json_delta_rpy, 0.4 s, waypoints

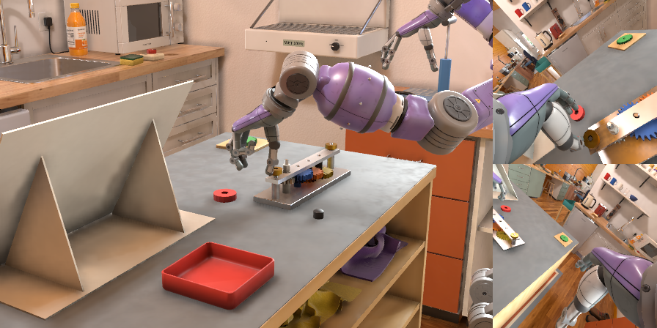R 354 39 215, 0 0 -100, 100 0 0, 96, tips 15 -12 123, 21 106 124, 4 106 125, -13 107 122. L 591 519 81, 0 0 -100, -97 26 0, 52, tips 11 -15 124, 24 -82 125, 6 -82 125, -10 -40 66. Base. Camera 189 1698 489, 32 -90 -31, -94 -34 -1

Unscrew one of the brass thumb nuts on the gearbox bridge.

{"right": {"position": {"x": -0.3, "y": -0.3, "z": 0.2}}, "left": {"position": {"x": -25.5, "y": -7.4, "z": 0.3}, "rotation": {"roll": -0.1, "pitch": -0.1, "yaw": 0.0}, "grip": 0.60, "thumb": {"thumb_x": 3.7, "thumb_y": 4.8, "thumb_z": 0.8}, "index": {"index_x": 0.0, "index_y": -0.1, "index_z": 0.0}, "middle": {"middle_x": 0.0, "middle_y": -0.2, "middle_z": -0.1}, "ring": {"ring_x": 0.0, "ring_y": -0.3, "ring_z": 0.0}}, "base": {"forward": 0.0, "left": -0.1, "turn_left": 0.0}}
